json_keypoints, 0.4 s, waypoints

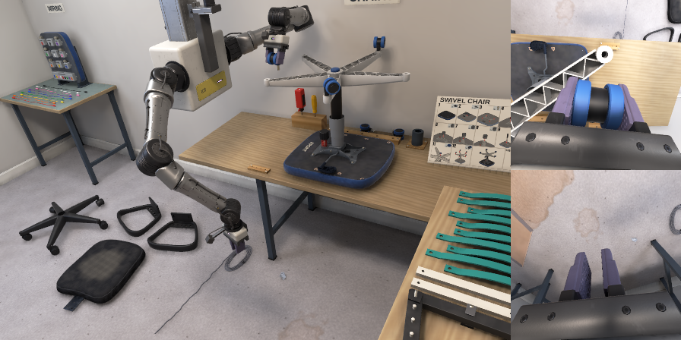R 436 -435 631, -1 0 -100, -94 33 1, 18. L 346 129 1171, -6 -33 -94, -99 17 1, 46. Base. Camera 1197 -1262 1640, -51 68 -52, 84 53 -14
{"right": {"points": [436.8, -435.2, 750.5, 453.6, -441.6, 630.4, 418.0, -429.1, 630.7]}, "left": {"points": [353.6, 168.0, 1284.1, 313.6, 134.4, 1171.2, 378.2, 123.5, 1170.6]}, "base": [0.0, 0.0, 0.000]}

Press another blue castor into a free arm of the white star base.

{"right": {"points": [436.7, -435.1, 750.4, 453.6, -441.4, 630.3, 418.0, -428.9, 630.6]}, "left": {"points": [329.7, 130.2, 1276.7, 284.0, 108.0, 1164.5, 331.6, 79.3, 1164.5]}}
